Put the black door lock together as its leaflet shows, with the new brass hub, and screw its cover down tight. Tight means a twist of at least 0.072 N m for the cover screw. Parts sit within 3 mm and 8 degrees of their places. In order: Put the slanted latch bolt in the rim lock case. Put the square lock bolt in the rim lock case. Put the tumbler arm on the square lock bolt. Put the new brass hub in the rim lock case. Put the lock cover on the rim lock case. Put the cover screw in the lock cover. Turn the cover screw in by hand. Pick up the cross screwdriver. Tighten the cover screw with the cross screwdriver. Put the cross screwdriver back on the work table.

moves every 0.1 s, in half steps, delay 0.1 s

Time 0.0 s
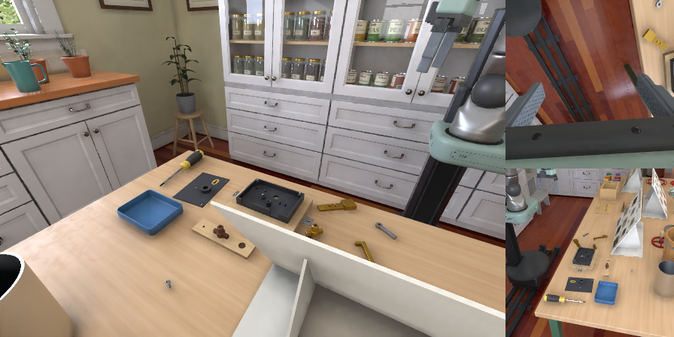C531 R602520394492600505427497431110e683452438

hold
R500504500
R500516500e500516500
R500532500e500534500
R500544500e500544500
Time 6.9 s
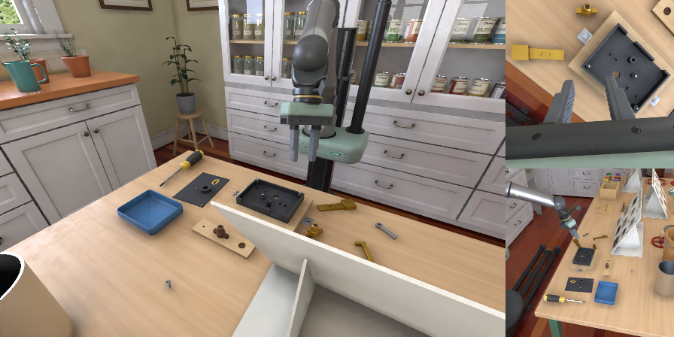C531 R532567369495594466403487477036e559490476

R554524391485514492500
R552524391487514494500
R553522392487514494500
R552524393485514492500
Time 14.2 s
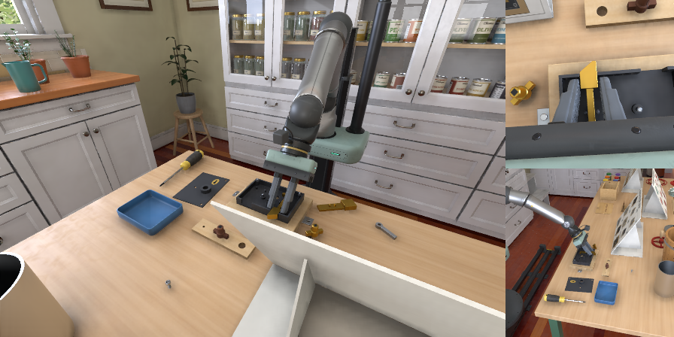C531 R514589354470583452415500552023e564502457

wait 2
R500484500
R504466501501496501500
R522456506506484500500
R545458510507472498500
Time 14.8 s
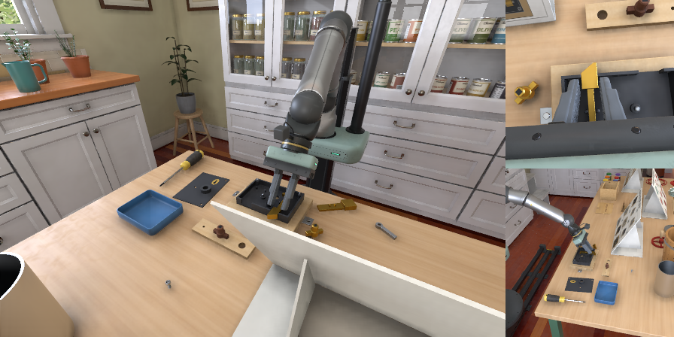C531 R514586354471583452414499551023e564501459

R576468520508462497500
R606484528508454497504
R615500530507452498500
R609514527504452498500
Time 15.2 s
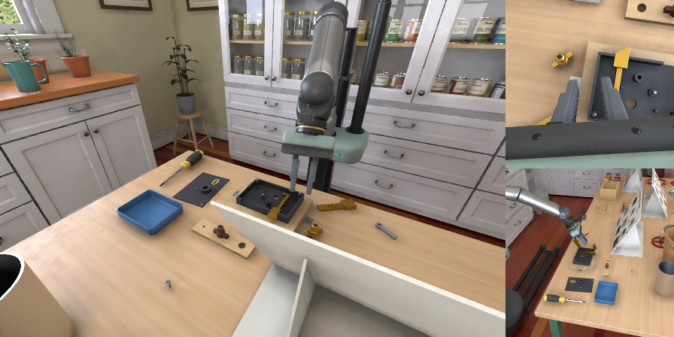C531 R530579358485586451403498526027e563494467

R585532522503456497500
R556542515500464497500
R529542507500476497500
R511532502500488497500
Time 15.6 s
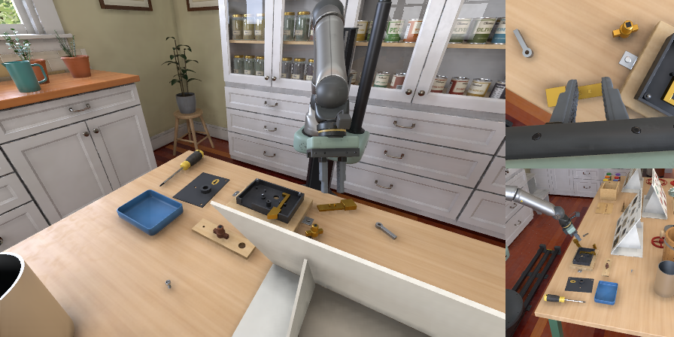C531 R549585363502587450400499494027e560492471

R501520501
hold
hold
hold
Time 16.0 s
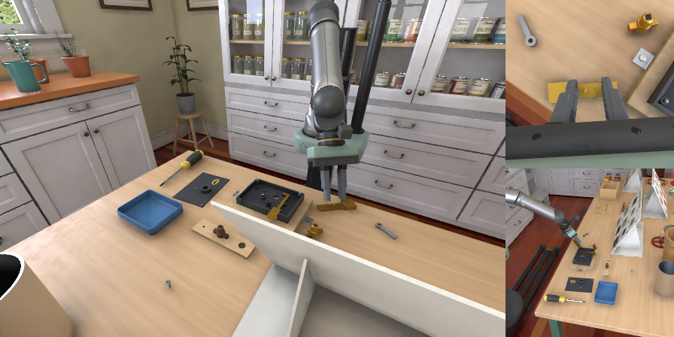C531 R550589363506587451401500489027e557494470

R499510499
R499522499
R500526500
R501520501
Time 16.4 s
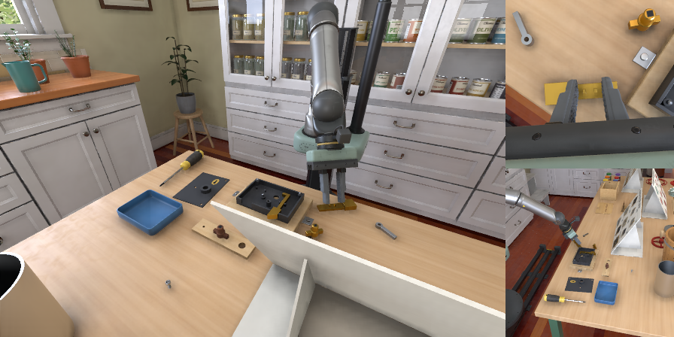C531 R550592363506587451401500489027e557494469

R500512500
hold
hold
R500500500499500501473
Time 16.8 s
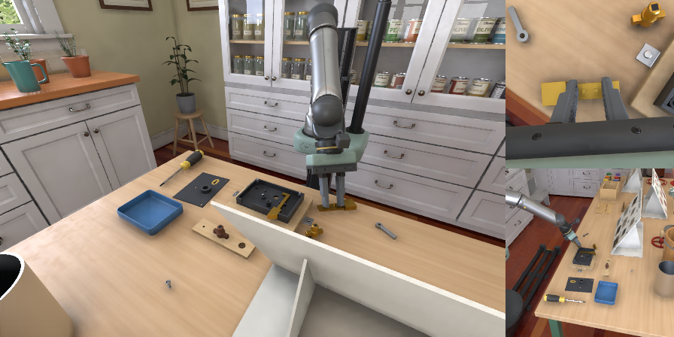C531 R550594363506587451401500489027e556495468

hold
hold
hold
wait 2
R500484500501502499500
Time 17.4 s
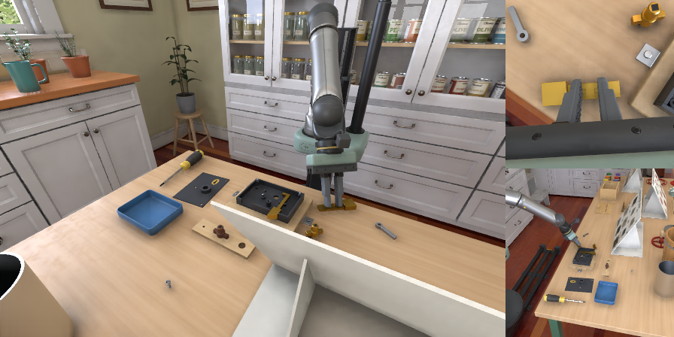C531 R550594363506586450401500489018e556495468

R500468500504506498500
R497458503508520494500
R493458505514536491500
R486458504519548490500
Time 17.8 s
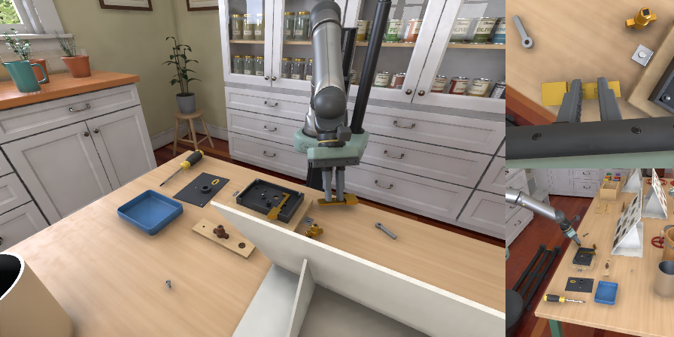C531 R550589363504588453400502496018e559493470

R478462504521556489500
R469468505519558490500
R462474507518560495500
R456482507517560496500
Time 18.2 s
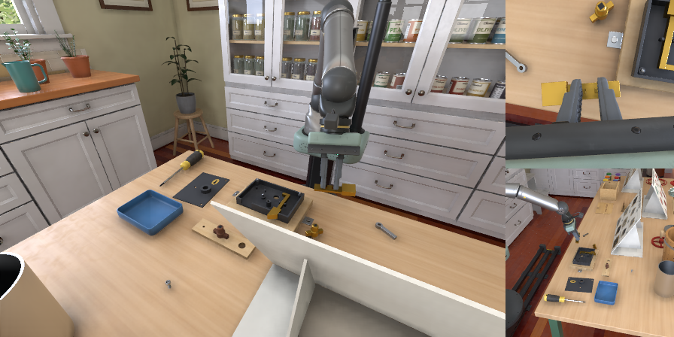C531 R545581365495594466407508536018e567493467

R451486507514560499500
R444492509513560501500
R442496508511562502500
R438498507509562505500
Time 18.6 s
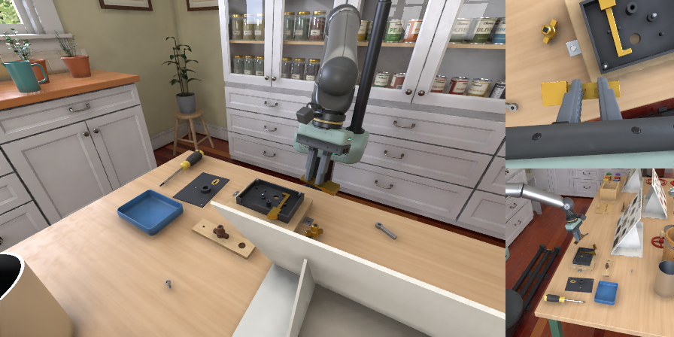C531 R535577366484597482433503574018e570498460

R437498508508560509500
R435498510506560511500
R437500508505560512500
R437502508502560515500
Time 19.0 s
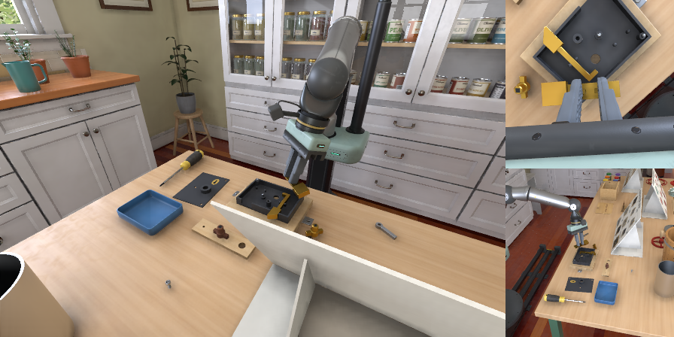C531 R521577368474597498474495596018e570506452

R440502508503560518500
R442504508500558521500
R448510507499556523500
R459514507499552523500
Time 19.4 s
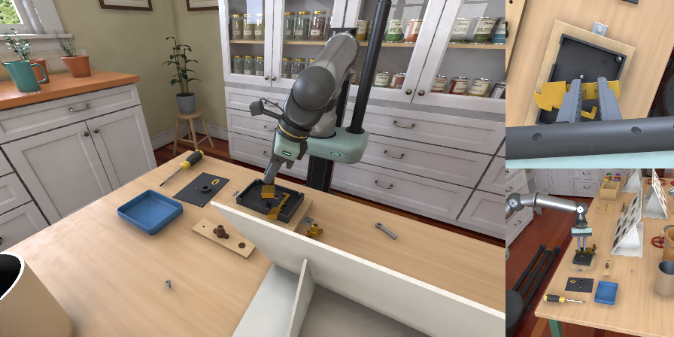C531 R507578370464592514520493598018e567517443

R472520505498544520500
R486524504498528514500
R496526502499512507500
R500516500
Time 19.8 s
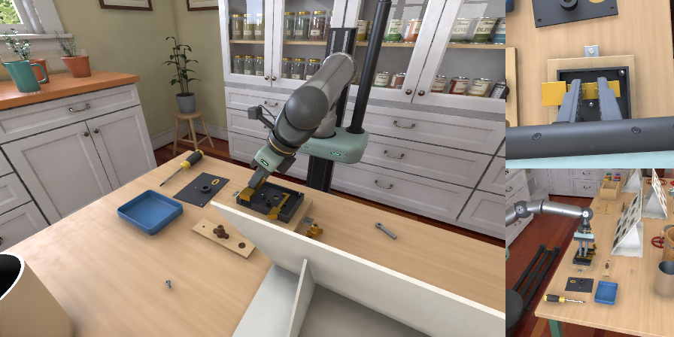C531 R501582371458587526551499586018e565528437

hold
hold
hold
hold
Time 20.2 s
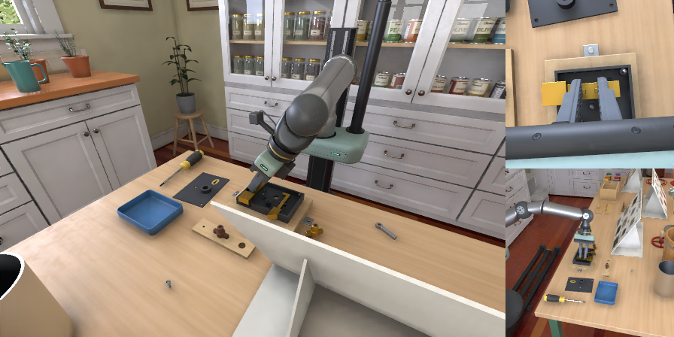C531 R501584371457587526552500585018e566528437

R500504500
R500508500
R500512500
R500514500
R500514500
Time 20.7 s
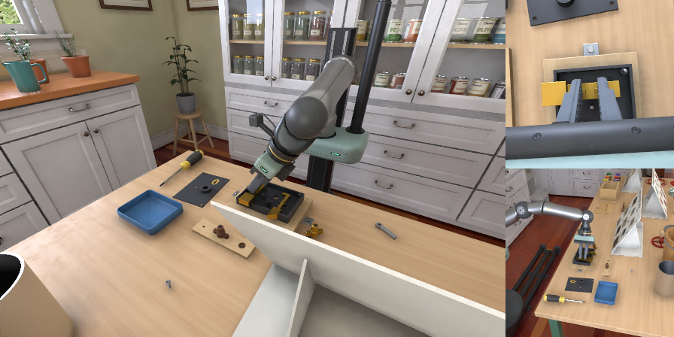C531 R501586371457587526552500585018e566529437

R500512500
R500506500
hold
hold
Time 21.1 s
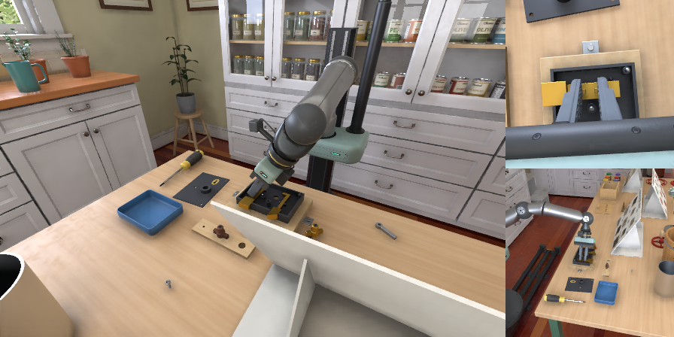C531 R501588371457587526552500585018e566529436

R500500500500500500510
R500500500500500500505
hold
hold
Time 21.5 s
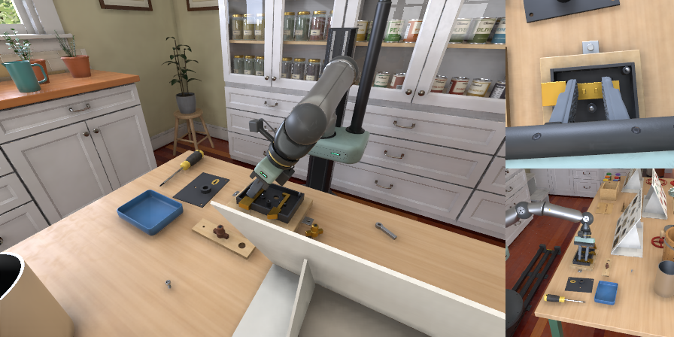C531 R501588371457587526552500585023e566529436

hold
hold
R500486500
R504470498496502499500
R519458493487506494500
